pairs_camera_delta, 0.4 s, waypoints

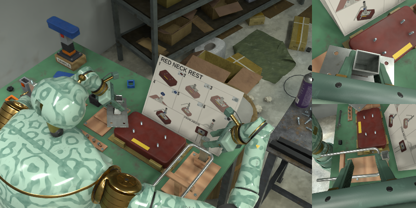R 193 125 1317, -61 19 77, 54 -61 58, 47. L -150 4 1600, 58 51 63, 12 71 -69, 35. Base. Camera 1298, -2 -70 -72

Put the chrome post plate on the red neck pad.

R: position x=+0 y=+0 z=+0 | L: position x=+56 y=+44 z=-55 rotation rx=-0.5 ry=-16.4 rz=-19.1 grip=-10 | base forward=+0 left=+0 turn_left=+0.0
